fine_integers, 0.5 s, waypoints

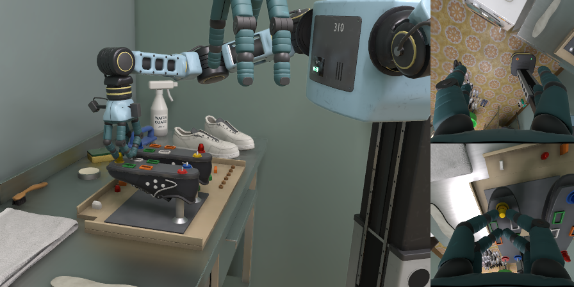R 544 -190 1080, -6 5 -100, -60 -80 0, 9, tips 18 -12 130, 19 13 131, -19 8 129, -19 -6 129. L 430 389 1361, 0 0 -100, 0 -100 0, 112, tips 19 66 131, 19 -66 131, -19 -66 131, -19 66 131. Base. Camera 574 853 1413, -23 -93 -28, -97 23 3
54398,-19021,108024,-29527,9793,1208,870,1819,-1218,13019,1857,1272,13079,-1857,767,12870,-1857,-625,12862,42954,38883,136129,31405,20,-17,11170,1857,6610,13104,1857,-6614,13101,-1857,-6613,13101,-1857,6612,13102,0,0,0

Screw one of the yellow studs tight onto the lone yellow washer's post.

54187,-19392,107970,-30771,5346,1267,1395,1816,-1540,13047,1857,1638,13097,-1857,1079,12887,-1857,-952,12880,43021,38909,136109,31414,24,1,11170,1857,6610,13104,1857,-6614,13101,-1857,-6613,13101,-1857,6612,13102,1,27,4
